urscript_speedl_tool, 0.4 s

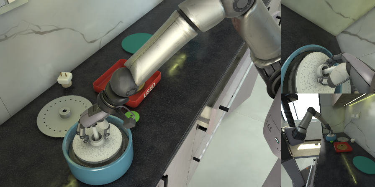R -143 569 438, 0 100 0, -99 0 -14, 34, tips 13 13 105, 20 60 105, 6 61 105, -9 36 47. Base. Camera 1492, -2 68 73, 100 3 0

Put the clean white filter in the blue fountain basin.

speedl(in_tool([0.001, 0.001, 0.022, 0.00, 0.00, 0.00]), a=5)
rq_move(196)
set_thumb([0.000, 0.000, 0.000])
set_index([0.000, 0.000, 0.000])
set_middle([0.000, 0.000, 0.000])
set_ring([0.000, 0.000, 0.000])
set_base([0.000, 0.000, 0.000])
